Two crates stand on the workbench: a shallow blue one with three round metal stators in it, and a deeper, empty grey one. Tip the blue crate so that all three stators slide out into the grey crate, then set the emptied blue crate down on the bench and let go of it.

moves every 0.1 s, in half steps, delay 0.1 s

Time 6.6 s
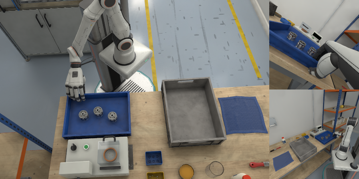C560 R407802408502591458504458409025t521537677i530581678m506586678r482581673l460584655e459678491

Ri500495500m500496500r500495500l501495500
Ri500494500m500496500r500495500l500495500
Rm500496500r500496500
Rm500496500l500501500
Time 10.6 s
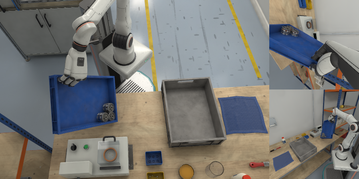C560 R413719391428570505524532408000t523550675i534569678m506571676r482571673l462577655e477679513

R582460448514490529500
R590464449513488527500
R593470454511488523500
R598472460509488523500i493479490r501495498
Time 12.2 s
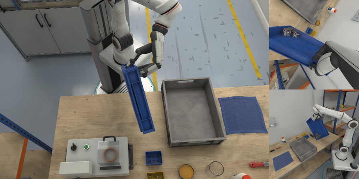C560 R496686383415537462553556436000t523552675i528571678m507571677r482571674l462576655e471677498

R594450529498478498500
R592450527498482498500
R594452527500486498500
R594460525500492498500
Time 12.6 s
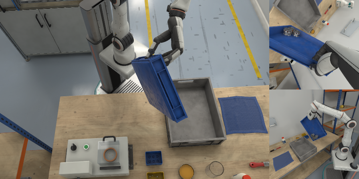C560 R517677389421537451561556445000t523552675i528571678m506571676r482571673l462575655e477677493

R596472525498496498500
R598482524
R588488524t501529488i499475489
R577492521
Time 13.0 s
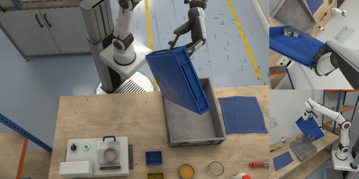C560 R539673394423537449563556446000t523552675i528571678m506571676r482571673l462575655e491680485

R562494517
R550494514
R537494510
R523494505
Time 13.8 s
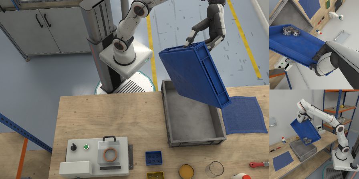C560 R553674397422537449562556446000t523551675i529570678m506571676r482571673l463575655e505685481

hold
R498506486500502498500
R502518469500506498500
R506536451500512498500
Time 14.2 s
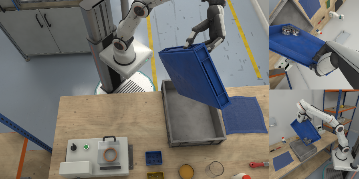C560 R553676394421537451561557445000t523551675i529569678m506571676r482571674l463576655e507686479

R509550440498516496500t499530488
R508562435498518496500
R506568437498516498500
R508566447498510498500
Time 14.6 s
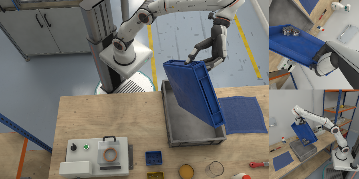C560 R555690381415537461553556437000t522551675i529569678m506571676r482571673l463575654e513691471

R505560461500504496500
R503548473500502496500t503531487i499480491r501495497l498500500
R500540484
R501532492
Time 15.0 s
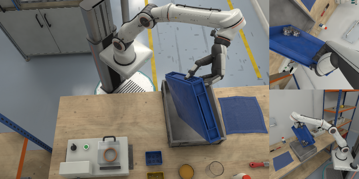C560 R556704373414537465551557435000t523552675i525571678m506571676r482571673l462576655e514692469

R500522496
R502514502498498498500
R509508507496498500500
R530510514497498504500
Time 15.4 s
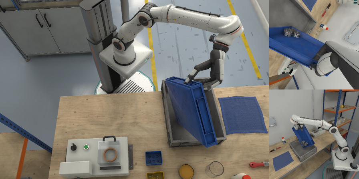C560 R557708373414536463551556435000t522552675i524570678m506571676r482571673l462575654e513691470

R549510520495496511500
R568512528492492517500
R577512535491490521500
R578514541491488521500
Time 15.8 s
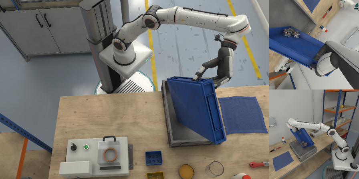C560 R570708378413523457548559435000t522551675i524570678m506571676r482571673l462575654e523698470

R574516545491486521500
R568516546489484522500
R560518545488486520500
R550516542490488515500
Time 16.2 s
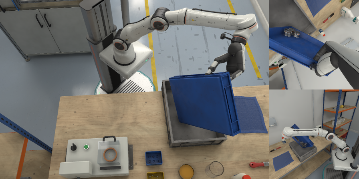C560 R586710387416505447545561435000t522551675i524570678m506571676r482571673l462575654e532704475

R541514539492490513500
R535514538491490511500
R535518540491490511500
R533518542491490511500
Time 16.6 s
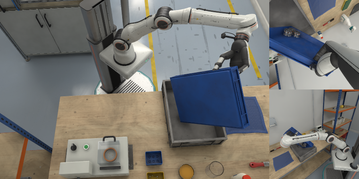C560 R595713395420493441543562434000t522552675i524570678m506571676r482571673l462575654e535706480

R531518542489488511500
R527518543489488511500
R525518543489490509500
R525522543489490509500
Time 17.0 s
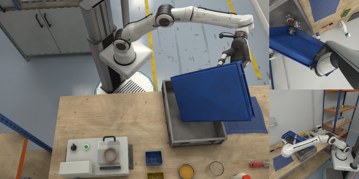C560 R603717404426480435543561433000t522552675i524570678m506571676r482571673l462575654e537706485

R525524543489492511500
R526528545489494511500
R525532541489494509500
R522528534489496509500t504531487m500494497r501496499
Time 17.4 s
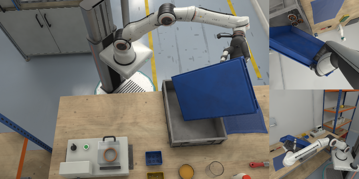C560 R610723413433468433541559431000t522551675i524570678m506571676r482570673l462575654e540709489

R517522524491498507500
R507510511
hold
hold
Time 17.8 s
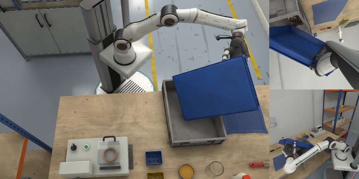C560 R613726417435463434539558429000t522552675i524570678m506571676r482570673l462575654e543712491

hold
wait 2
R494498501
R492496501
hold
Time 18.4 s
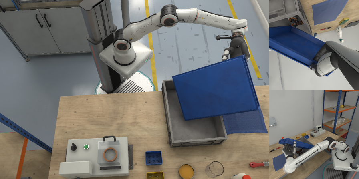C560 R612726417435463434539558429000t522552675i524570678m506571676r482570673l462575654e542712491

hold
hold
R487488490503502494500
R475476477507504489500
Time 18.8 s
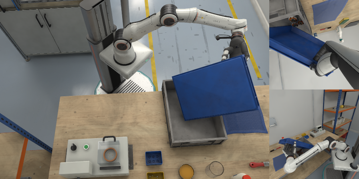C560 R612726417434463434539558429000t522552675i524570678m506571676r482570673l462575654e542711490

R461462458510504485500
R449454448514506480500
R438452441517506476500
R432452436517506476500
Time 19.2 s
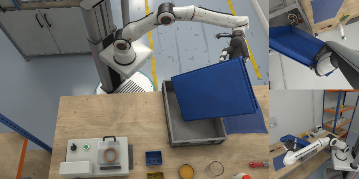C560 R603719408428477434543560432000t522551675i524570678m506571676r482570673l462575654e534703486

R427454432517508474500
R425456433519508474500
R424454435519506475500
R424450439515506476500
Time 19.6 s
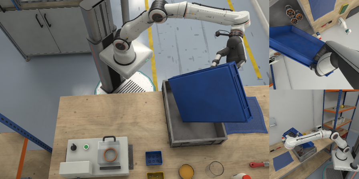C560 R587711393422499437550561438000t522552675i524570678m506571676r482570673l462575654e523695481

R423440445515506476500
R422434453515506476500
R415432464515506474500
R412436476515506476500
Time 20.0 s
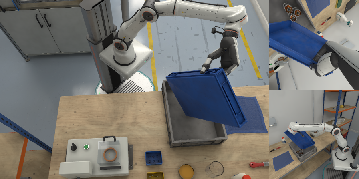C560 R571701382421521443557559443000t522552675i524570678m506571676r482571674l461575654e512689477

R421438494512506480500
R437444512510506485500
R458442535505504489500
R474436554
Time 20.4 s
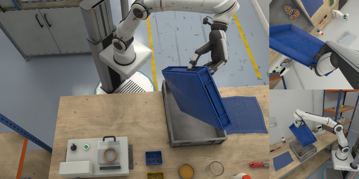C560 R555690383423537449563557446000t523552675i524571678m506571676r482571674l461575654e503685479

R487436560
R491440558
R493454543500502500500
R495468529
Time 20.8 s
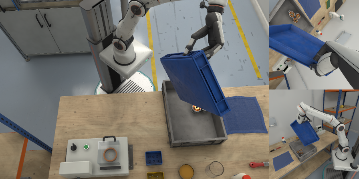C560 R552677394423538448564555447000t522552675i524570678m506571676r482571674l461575655e502684482

R498484516
Rt505531487r501495497
hold
R496496500
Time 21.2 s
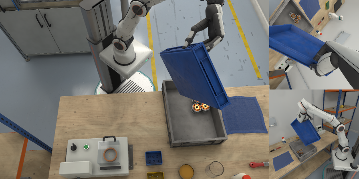C560 R552675397423539449563556446000t523552675i524571678m506571676r482571673l461575654e504684481

hold
R496496500498500500500
R490496499
R473496495
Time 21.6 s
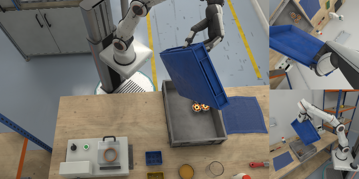C560 R552675397423538449563556446000t523552675i524571678m506571676r482571673l461575654e503684482

R452494490
R434494486
R417496482500500500500
R405496477
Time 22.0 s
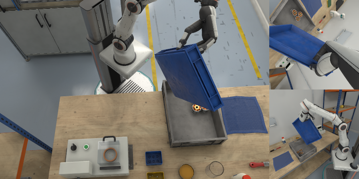C560 R541675394422537449562557446000t523552675i524571678m506571676r482571673l461575654e491680485

R396500474502502500500
R394510477
R398520476500508500500
R398528476500514500500
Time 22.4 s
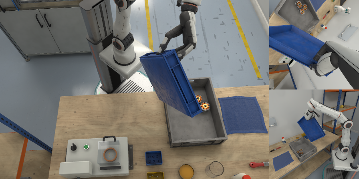C560 R519677389421537451561558446000t523552675i524571678m506571676r482571673l461575654e477677492

R404536475502522498500
R404540475500530498500
R406538475500534500500
R406538473500536500500
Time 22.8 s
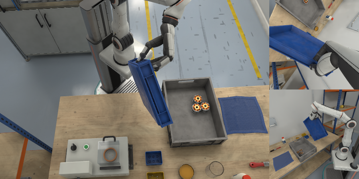C560 R497686385414538467550559437000t523552675i524571678m506571676r482571673l461575654e474677495

R408536473500538500500
R410536473500538502500
R410536473502538502500
R408536471500538500500
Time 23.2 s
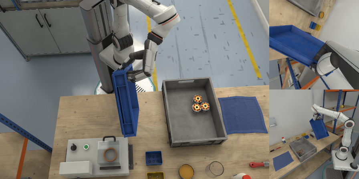C560 R476694380408538493530560426000t523552675i524571678m506571676r482571673l461575654e476677489

R406534473500536500500
R400536476500536498500
R399532482497532494500t504530487
R395530495497528490500
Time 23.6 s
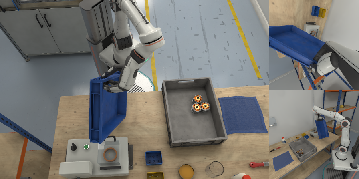C560 R455703376410540519510561421000t523552675i524571678m506571676r482570673l461575654e477679481

R395526511494522487500
R398522523492516483500
R399518532487512477500
R400518542485512476500
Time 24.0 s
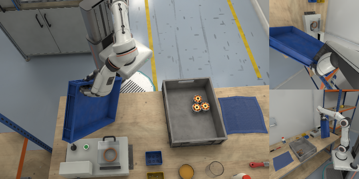C560 R433710379420550532504558419000t523552675i524571678m506571676r482570673l461575654e473678485

R408526552485510474500
R414532555484510472500
R424542556482510470500
R440554552480508470500
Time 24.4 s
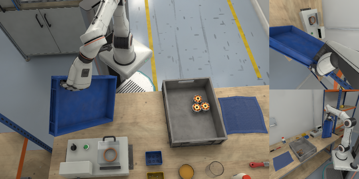C560 R413717391435569532508548413000t523552675i524571678m506571676r482570673l461575654e472677496

R458564550478508470500
R473572546476508471500
R483584544476508471500
R491590541477506473500
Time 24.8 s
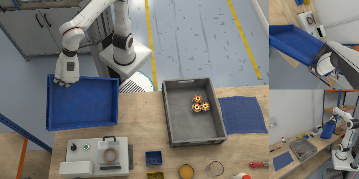C560 R405733400454586523512531406000t523552674i524571678m506571676r482570673l461575654e477678505

R494598537477506473500
R496598533475504475500
R497602527475504477500
R498602520477502477500
